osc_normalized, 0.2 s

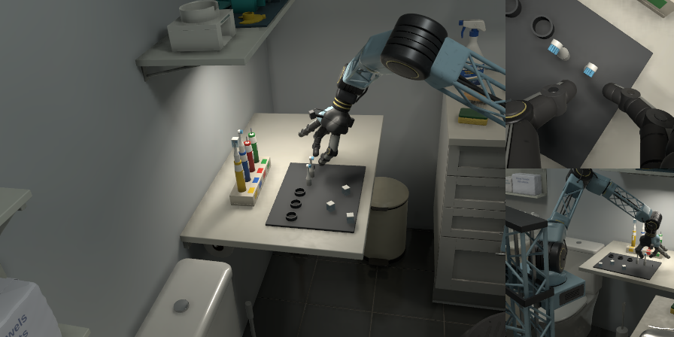R 794 3 918, 31 30 -90, 76 -65 5, 32, tips 0 -29 176, 30 122 160, 0 26 178, -30 123 158. Base. Camera 35 1268 1800, 55 -65 -52, -81 -58 -12

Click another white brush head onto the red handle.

[0.000, 0.000, 0.000, 0.000, 0.000, 0.000, 0.58, 0.000, 0.000, 0.000, 0.000, 0.009, -0.009, 0.000, 0.000, 0.000, 0.000, 0.000, 0.000, 0.000, 0.000, 0.000]
